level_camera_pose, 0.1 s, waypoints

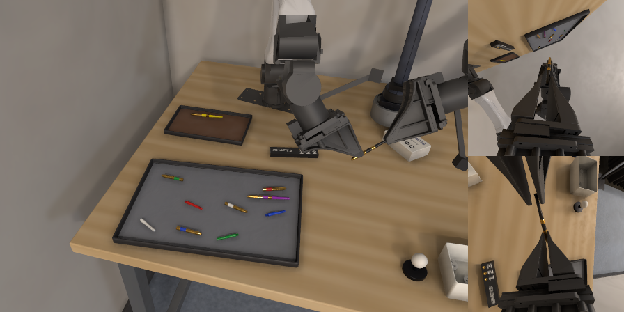R 233 482 587, 50 78 -38, 0 -44 -90, 6. L 295 463 599, -94 33 -6, -13 -53 -84, 16. Camera 1398, 0 64 77, 100 0 0
R558620397550578462500456410006 L574616400406533494487447416016

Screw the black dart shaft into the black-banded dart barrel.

R558620397551578462500456410001 L574615400406530485508477403016
